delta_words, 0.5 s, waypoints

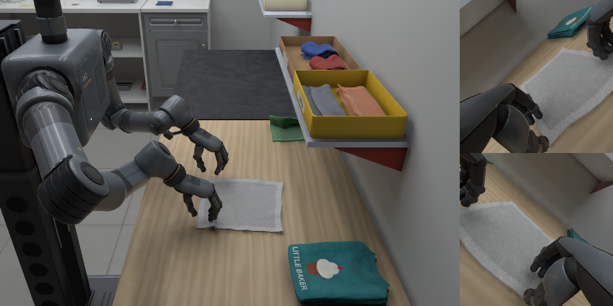R -73 738 917, 5 100 0, 100 -5 3, 29, tips 17 24 124, 26 70 125, 6 70 125, -15 70 121. L -59 728 1121, 4 100 -1, -98 4 20, 29, tips 17 -24 123, 26 -69 125, 6 -69 124, -15 -70 121. Base. Camera 782, 0 51 86, 100 0 0

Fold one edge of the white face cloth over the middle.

R left 3 down 13 away 1 tipaway 0t500500500i500500500m500500500r500500500 L down 24 near 16 ccw 1 open 1t500500500i500500500m500501500r500500500 B500500500
